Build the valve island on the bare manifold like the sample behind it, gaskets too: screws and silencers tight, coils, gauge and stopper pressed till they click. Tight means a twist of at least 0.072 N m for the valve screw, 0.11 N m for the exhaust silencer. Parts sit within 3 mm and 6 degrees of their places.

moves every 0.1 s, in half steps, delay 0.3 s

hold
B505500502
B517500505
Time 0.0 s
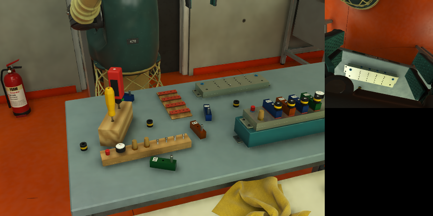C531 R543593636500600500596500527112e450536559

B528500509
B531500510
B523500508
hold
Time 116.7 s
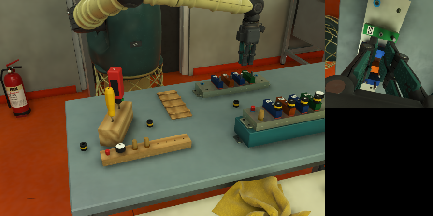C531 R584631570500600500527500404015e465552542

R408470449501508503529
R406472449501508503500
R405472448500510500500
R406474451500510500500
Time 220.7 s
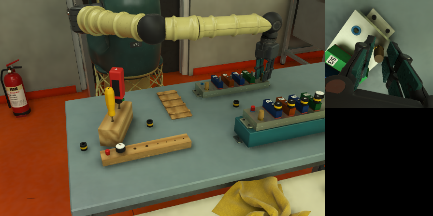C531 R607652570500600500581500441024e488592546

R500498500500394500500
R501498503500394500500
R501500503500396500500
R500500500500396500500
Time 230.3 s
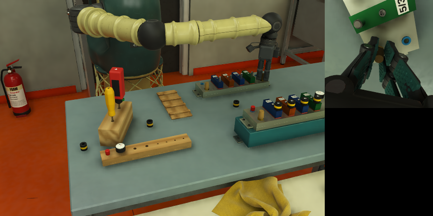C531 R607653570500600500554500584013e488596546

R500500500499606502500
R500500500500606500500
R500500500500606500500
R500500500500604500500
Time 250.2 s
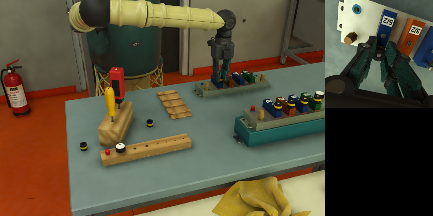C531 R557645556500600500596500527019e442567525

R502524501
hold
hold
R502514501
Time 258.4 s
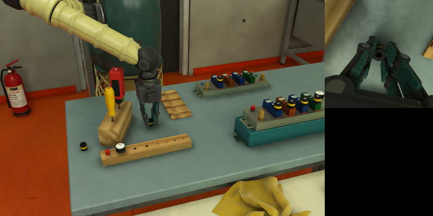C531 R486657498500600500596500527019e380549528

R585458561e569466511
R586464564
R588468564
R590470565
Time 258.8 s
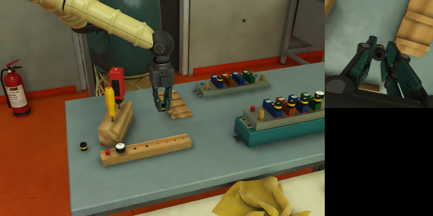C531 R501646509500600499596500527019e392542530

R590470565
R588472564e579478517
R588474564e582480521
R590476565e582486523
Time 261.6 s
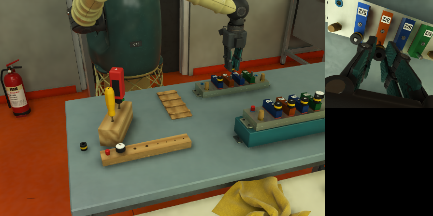C531 R569635559500600500596500527019e456536547

R500528500
R500520500
R500516500
R500514500e505500504
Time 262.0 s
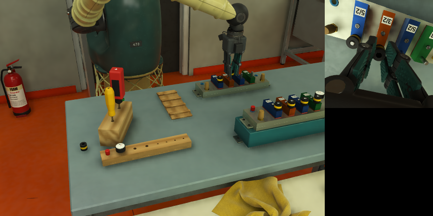C531 R569642559500600500596500527019e458540546

R500514500
R500516500
R500522500
R500526500
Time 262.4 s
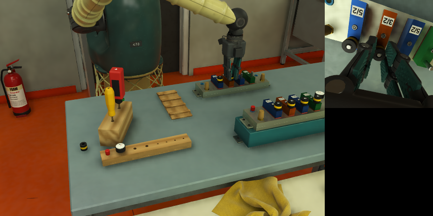C531 R569645559500600500596500527019e459540546

hold
hold
R500514500
R500506500
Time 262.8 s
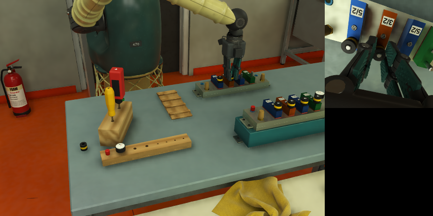C531 R569646559500600500596500527019e459540546

R500500500
R500494500
hold
hold
R500494500500500500511
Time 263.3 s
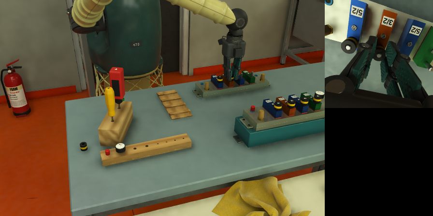C531 R569646559500600500596500527019e459541546

hold
hold
hold
R500490500
R498472499
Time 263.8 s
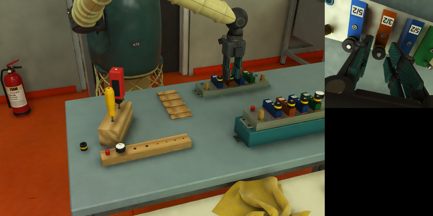C531 R569645559500600500596500527030e459540546

R476458495
R443458485e440464495
R413468475500500500510e417462487
R397482471e404470480
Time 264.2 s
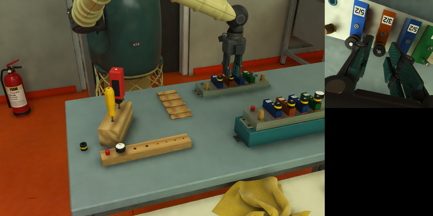C531 R568640559500600500596500527030e456538546

R393496471e401480477
R391504470e399484478
R389506470e400488481
R391510470e400492485
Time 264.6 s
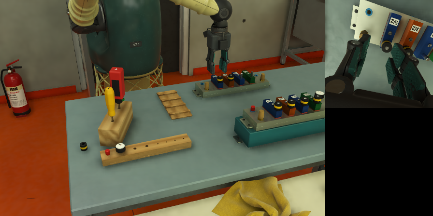C531 R547635553501600499596499527040e436531542

R391512470e399496487
R391514470e398498491
R391514470e399502493
R391516470e398506495
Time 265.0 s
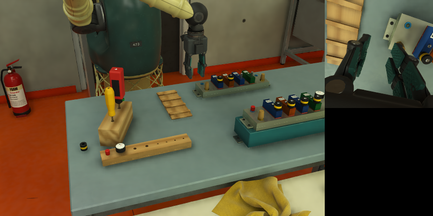C531 R524637546501600499596499527040e414529539

R391516470e397508499
R393516471e397512503
R393518471e397516508
R393518471e396518511
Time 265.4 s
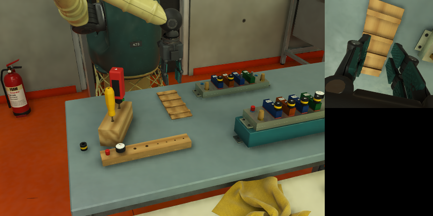C531 R500641540501600499596499527040e391530538

R395518472e399518515
R395518472
R403518473
R415516476
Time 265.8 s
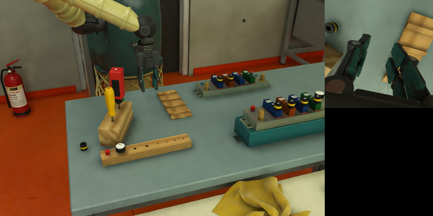C531 R477644533501600500596499527040e368534540

R434512482
R455506488
R475502492
hold
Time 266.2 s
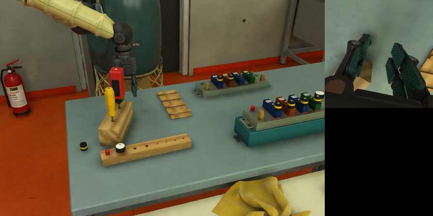C531 R458648528501600500596499527040e349540544

hold
hold
R500500500
R500502500
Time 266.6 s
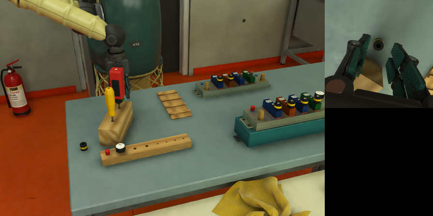C531 R455648527500600500596500527040e346541545

R501516498
R502532496
R501542498
R500542500
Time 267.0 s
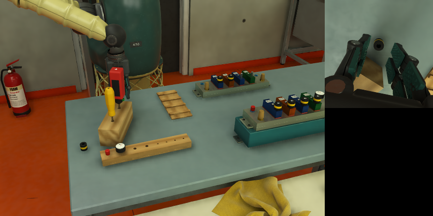C531 R455649527500600499596500527040e347541545

R502532501
R502522501
R500514500
R499508502
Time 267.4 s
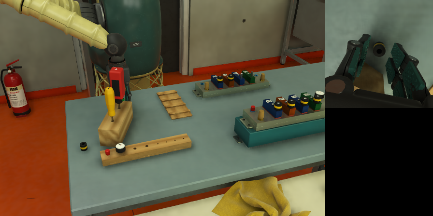C531 R455658527500600500596500527040e349544541

hold
hold
R500500500500500500460
hold
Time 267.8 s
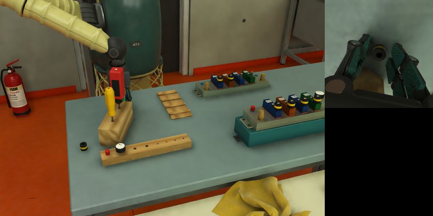C531 R455660527500600500596500527040e350545540

hold
R502500501
hold
hold
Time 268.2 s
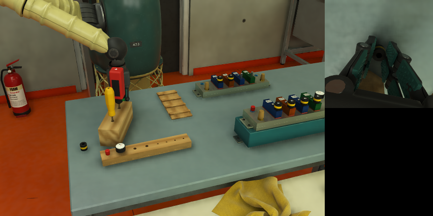C531 R455660527500600500596500527019e350545541

hold
R508482501
R519466506
R549454513
R576454520
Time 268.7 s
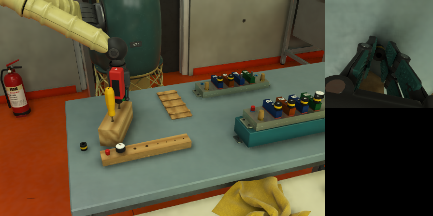C531 R456659527500600500596500527019e350545541

R597458527
R603464529
R604468530e600470489
R606472531e601472492
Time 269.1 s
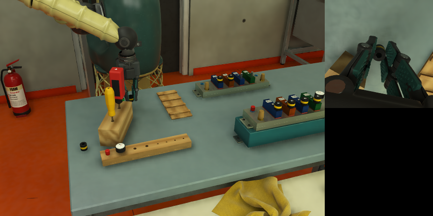C531 R470650531499600499596501527019e363538539

R609474530e600478493
R609474530e599484495
R606476531e598488499
R606478531e599490502
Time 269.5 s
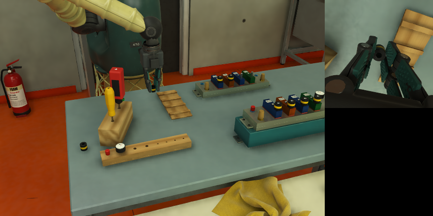C531 R493643537499600499596501527019e385532537

R606480531e598494503
R609480530e598496508
R609480530e597500512
R607482529e596502513
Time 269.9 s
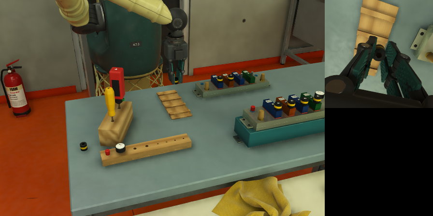C531 R515639544499600500596501527019e407529538

R607482529e595504515
R608484531e596508518
R608488531e595512522
R609492530e596516524
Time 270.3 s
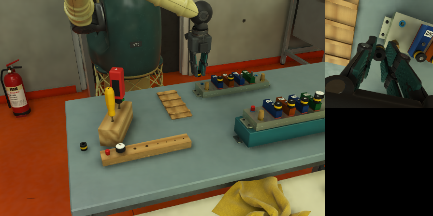C531 R539634551499600500596501527019e428530541

R607494529e595520526
R603500529e590524528
R593508527e582526527
R576512520e568524524
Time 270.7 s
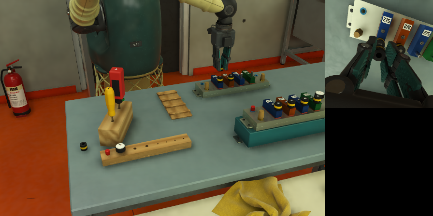C531 R562632557499600500596501527019e450533546

R553512513
R534512507
R516508502
hold
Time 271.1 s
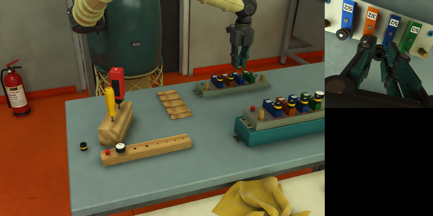C531 R579635562499600500596501527019e465539551

hold
hold
hold
R500510500
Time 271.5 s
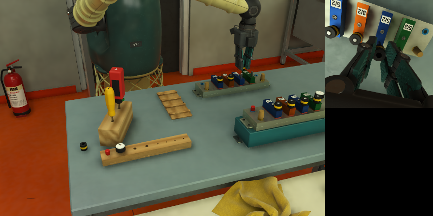C531 R581636563500600500596500527019e467540551

R500522500
R500532500
R500534500
R499528502
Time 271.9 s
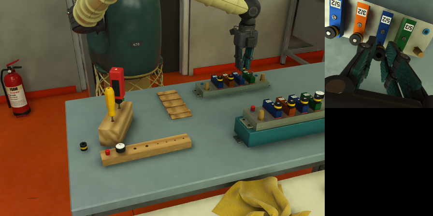C531 R581638563500600500596500527019e467541551

R500522500
R500514500
R500512500
R500514500
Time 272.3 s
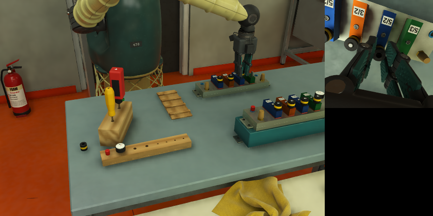C531 R581644562500600500596500527019e469544550

R500516500e505500504
R500520500e506502502
R500524500
R500526500
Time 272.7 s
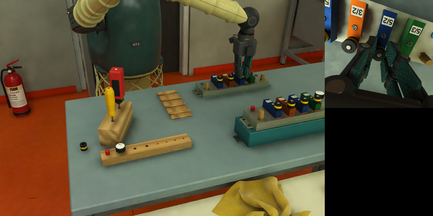C531 R581645562501600500596500527019e469544550

hold
hold
R500514500
R500504500
R500498500
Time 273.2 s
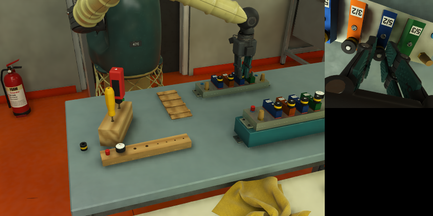C531 R581646563501600500596500527019e469544550

R500494500
hold
hold
R500494500500500500511
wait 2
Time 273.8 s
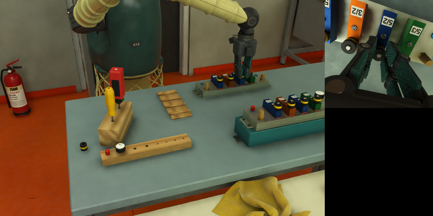C531 R581646563500600500596500527019e469544550

hold
R500490500
R498470499
R489444500
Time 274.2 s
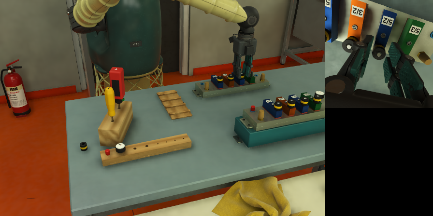C531 R581645562501600500596500527030e469544550

R476422501e467456508
R457410500500500500510e448446507
R441408497e433444501
R429412495e420448495
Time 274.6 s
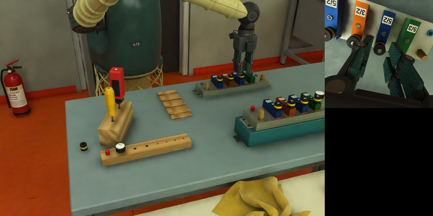C531 R580637562501600499596500527030e464538551

R421416491e415452496
R418422490e411456496
R415424485e410460498
R414428482e408466497
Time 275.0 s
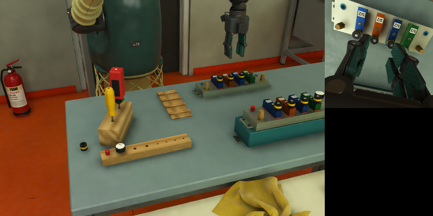C531 R567617562501600499596499527040e448527550

R413430481e406472496
R410432476e404474497
R407438473e403480499
R407442468e402486501
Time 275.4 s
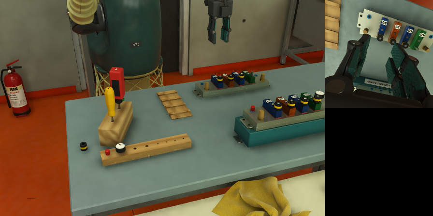C531 R548601558501600499596499527040e427519550

R405444468e404490502
R405448463e404494502
R405452459e404500502
R404460454e406506503
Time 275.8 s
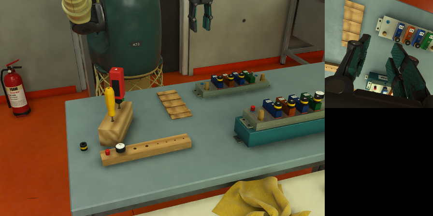C531 R529588552501600499596499527040e405515550

R402462449e408510503
R401468446e410516504
R402474443e414520504
R406482440e418524501
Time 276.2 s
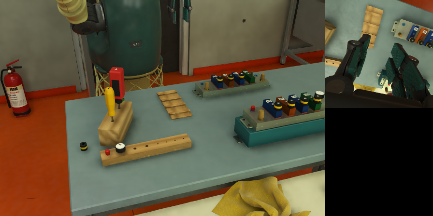C531 R508578543501600499596499527040e384516551

R405488435e422528500
R407498432e426530500
R410504430
R413512428
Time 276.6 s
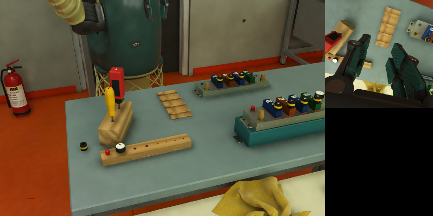C531 R488572531501600499596499527040e366521551

R415520424
R418530421
R424536421
R428546423
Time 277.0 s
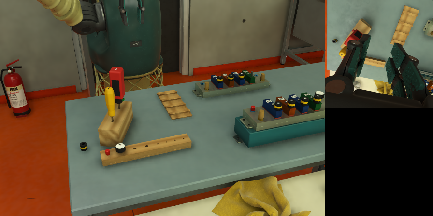C531 R468573516501600500596499527040e351529551

R434554423
R439562423
R442568424
R449576429
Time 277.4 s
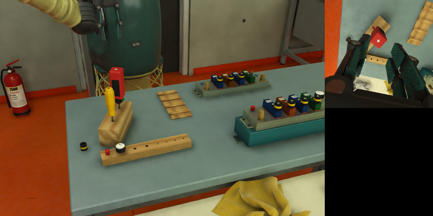C531 R452582500501600500596499527040e342539549

R456582434
R460588438
R463594442
R469598448
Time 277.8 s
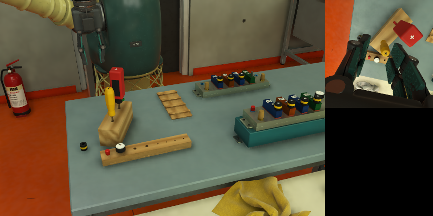C531 R439599482501600500596499527040e337548546

R478602454
R483606463
R487608469
R489602478
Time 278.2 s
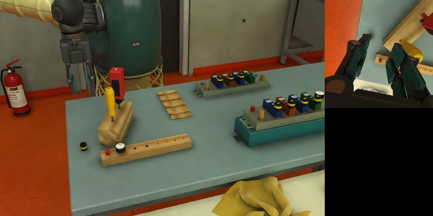C531 R433617472500600500596500527040e335557542

R493592486
R499572493
R501550498
R500528500
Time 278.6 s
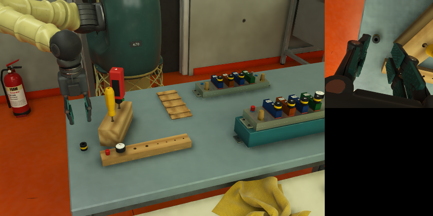C531 R430639466500600500596500527040e335565539

hold
hold
R502498501
hold
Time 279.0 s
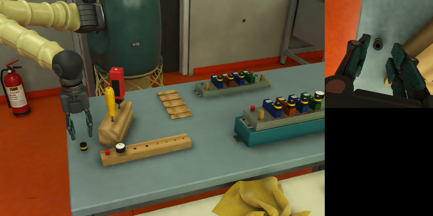C531 R430648465500600500596500527040e335568538

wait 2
R503498499
hold
R502500501
hold
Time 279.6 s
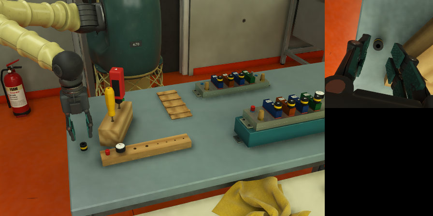C531 R430648465501600499596500527040e335568537

hold
R501514498
R502530496
R501542498
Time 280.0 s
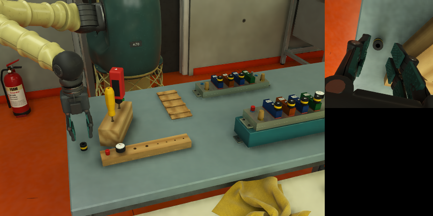C531 R430648465500600499596500527040e336568537

R500542500
R499534502
R499522502
R502512501
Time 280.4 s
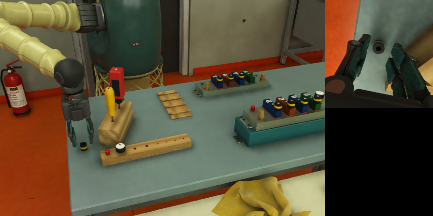C531 R430656464500600500596500527040e336571536

R502508501
hold
hold
R500498500500500500460
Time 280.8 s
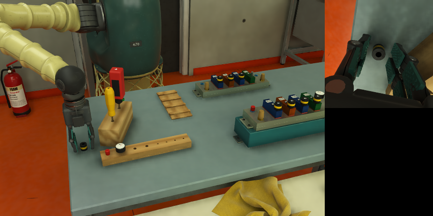C531 R430660464501600499596500527040e336572535

hold
hold
hold
hold
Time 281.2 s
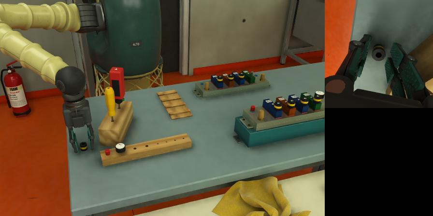C531 R430660464501600499596500527020e336572535

hold
R502482501
R502458501
R501426503
R501402503
